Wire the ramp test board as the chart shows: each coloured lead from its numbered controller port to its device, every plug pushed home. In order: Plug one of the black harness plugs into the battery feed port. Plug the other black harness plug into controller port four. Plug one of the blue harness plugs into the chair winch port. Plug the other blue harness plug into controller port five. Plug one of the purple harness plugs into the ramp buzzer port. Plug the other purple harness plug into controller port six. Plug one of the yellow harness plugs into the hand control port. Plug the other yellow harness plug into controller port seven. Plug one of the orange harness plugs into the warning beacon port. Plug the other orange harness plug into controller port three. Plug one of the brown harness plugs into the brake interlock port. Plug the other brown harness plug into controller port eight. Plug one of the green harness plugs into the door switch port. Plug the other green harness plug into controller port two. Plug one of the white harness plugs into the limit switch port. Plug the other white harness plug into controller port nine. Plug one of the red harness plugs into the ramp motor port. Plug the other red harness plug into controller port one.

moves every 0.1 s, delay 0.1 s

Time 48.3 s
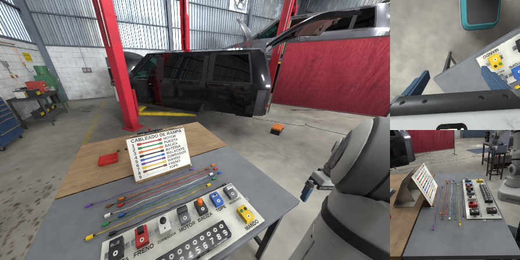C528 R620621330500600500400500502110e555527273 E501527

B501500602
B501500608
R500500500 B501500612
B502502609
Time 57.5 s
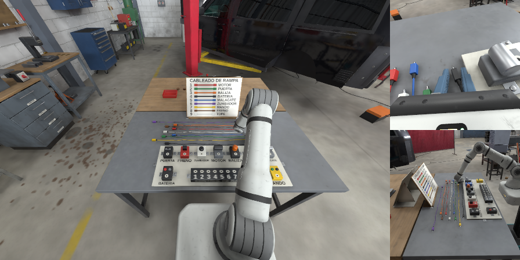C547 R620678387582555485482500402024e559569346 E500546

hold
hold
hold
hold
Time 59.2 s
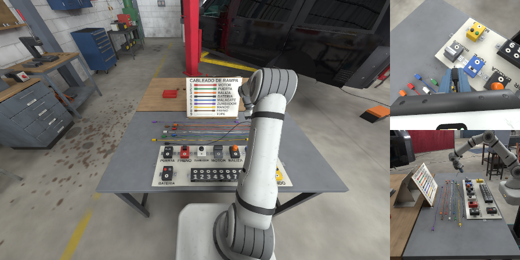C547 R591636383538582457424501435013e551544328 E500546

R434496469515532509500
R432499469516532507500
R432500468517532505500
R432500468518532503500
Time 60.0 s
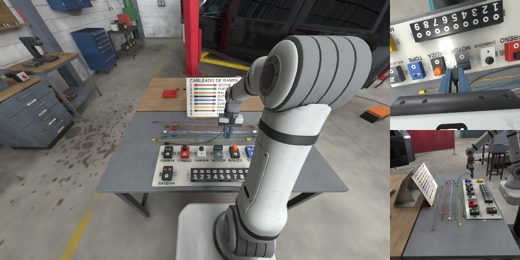C547 R538632360499599489402501518013e537520290 E500546

R438501472515529494500
R443500475513527494500
R446500476512525493500
R446501476511525492500
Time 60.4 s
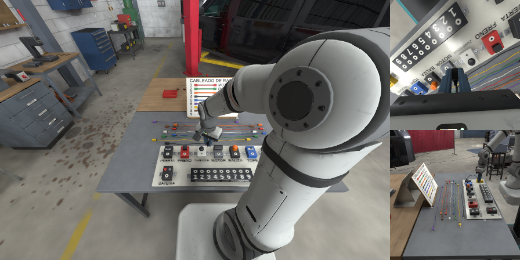C547 R513633349508599509417501556013e532517274 E500546

R444501476511526490500
R440501474510528488500
R436501472510529487500
R436504472508530486500
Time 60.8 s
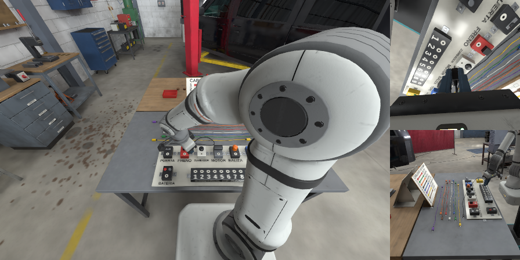C547 R490633339527595518443501582013e523518275 E500546

R440508473506528486500
R451521478504521489500
R464535484503514493500
R478546490501507496500
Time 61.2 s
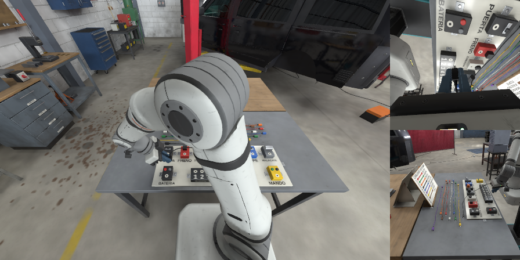C547 R467636328550586512477500597013e499526284 E500546

R487549494500503499500
R492540496
R496527497
R498513499
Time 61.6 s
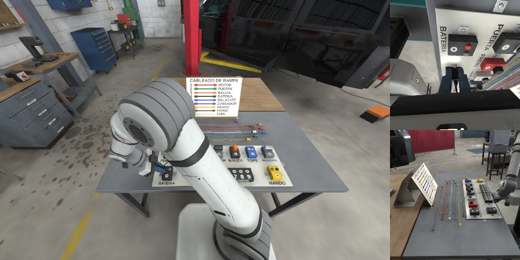C547 R460654325554584509484500599013e483536290 E500546

hold
hold
hold
R500500500
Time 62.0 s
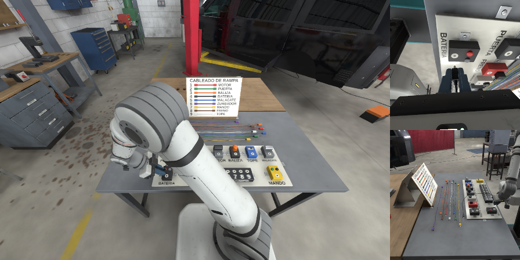C547 R459658325553584509484500599013e481538291 E500546

R500504500
R500511500
R500516500
R499518501
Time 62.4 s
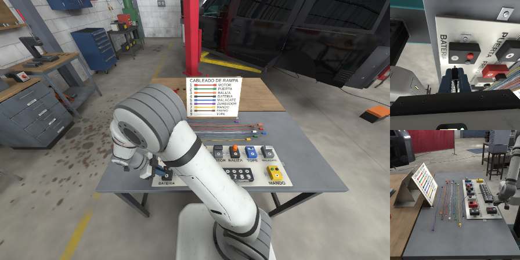C547 R459661325553584509484500599013e480539291 E500546

R499517501
R500514500
R500511500
R500511499500499500500
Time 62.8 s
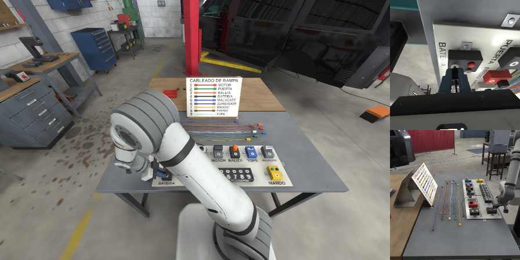C547 R459667325554584509484500599013e476542293 E500546

R500510499
hold
hold
R500502500
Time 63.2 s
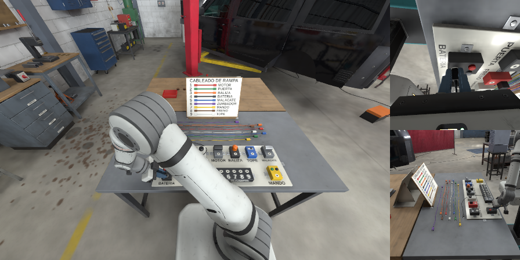C547 R459668325555583510483500598013e475544294 E500546

R500499500
hold
hold
hold
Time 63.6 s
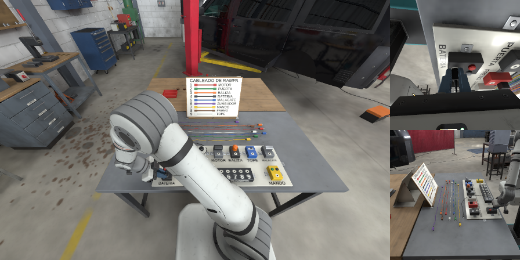C547 R459668325554584509483500598013e476543294 E500546

hold
R500498500
hold
hold
R500498500500500500510
R500498500500500500505
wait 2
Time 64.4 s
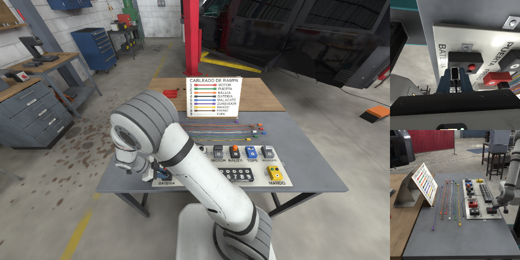C547 R459667325553584509483500599019e476543294 E500546

R498498499
R496493499
R492486498
R487478498
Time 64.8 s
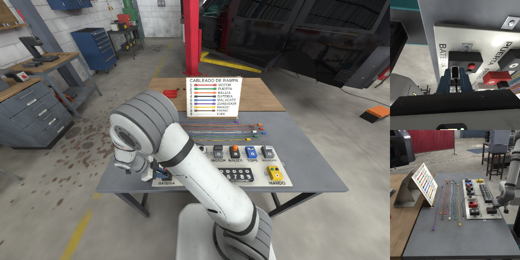C547 R458666325553584509483500599018e476542293 E500546

R486467501500500499506
R488456506
R494448513500501502500
R499444521499501506500
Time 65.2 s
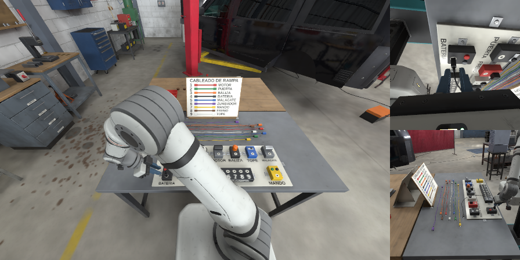C547 R453653325554584509483500598020e480538290 E500546

R503452531498502514500
R504468541495503526500
R505484548493504537500
R505493552493505545500
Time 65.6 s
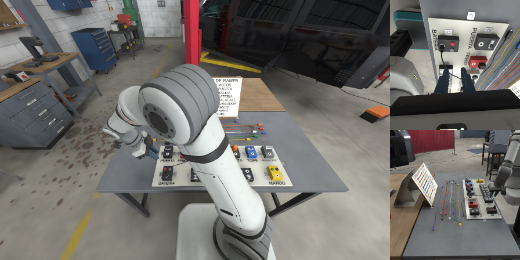C547 R454634340529595503486501599024e501527290 E500546

R505497552495506547500
R504499550496506545500
R504502547497505541500
R502512545498505538500
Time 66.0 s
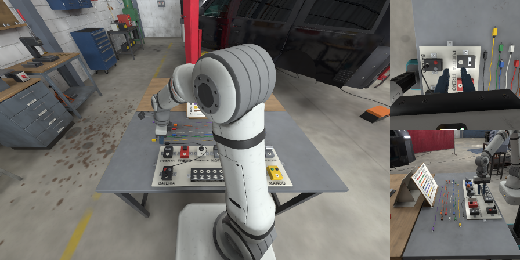C547 R455632358474597497492501600024e513525295 E500546

R501524543499504535500
R498541539500504529500
R495554534500503523500
R493560528499502518500
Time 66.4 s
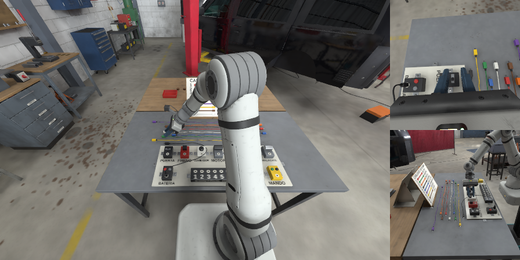C547 R456641376432574498498500600024e518533313 E500546

R494557524499502515500
R496545518500502512500
R496531511500501508500
R497515505500500504500
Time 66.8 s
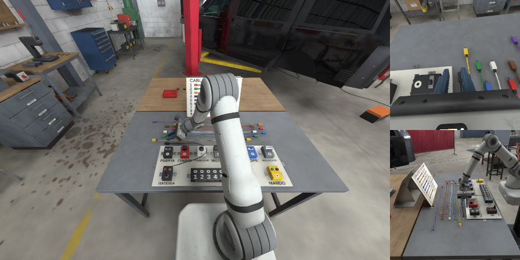C547 R455662386418557500501500600024e517552335 E500546

R499506501
R500501499
hold
hold
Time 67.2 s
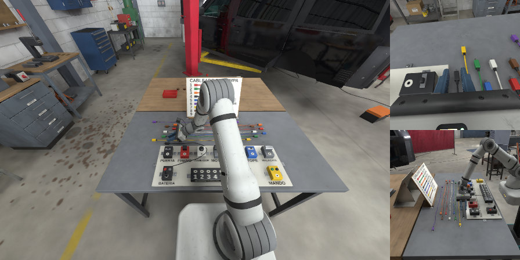C547 R454666388416554500501500600024e516556339 E500546

hold
R500500499
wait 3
R499503500500500500497
R498507500
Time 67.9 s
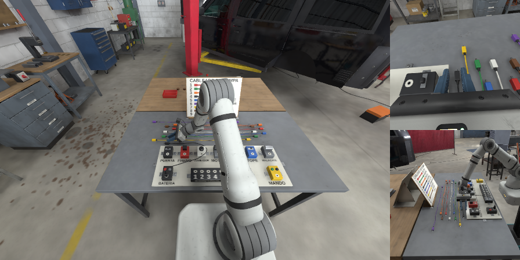C547 R454667388416554500501500600024e516556339 E500546

R496513500
R494517501500501501500
R493519501
R494519501
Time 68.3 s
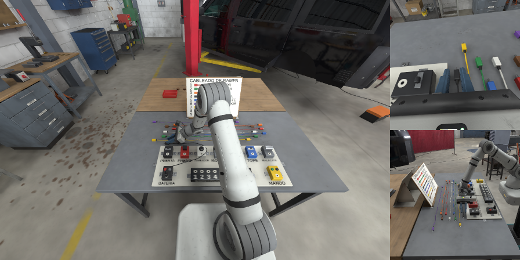C547 R452672388416554501501501600021e515560341 E500546

R495515501
R497510500
hold
R500501500
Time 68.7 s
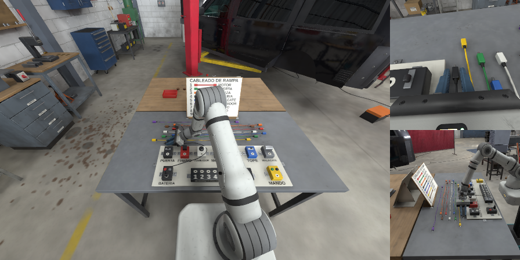C547 R451678388416554501501500600021e513565344 E500546

hold
R500500500500500500479
hold
hold
hold
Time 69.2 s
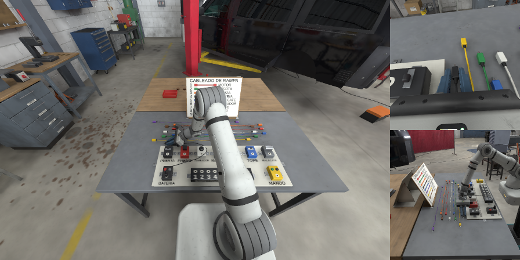C547 R451678388416554501501500600014e513565344 E500546

hold
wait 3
R501495500
R503487499500500499500
R510474497500500497500
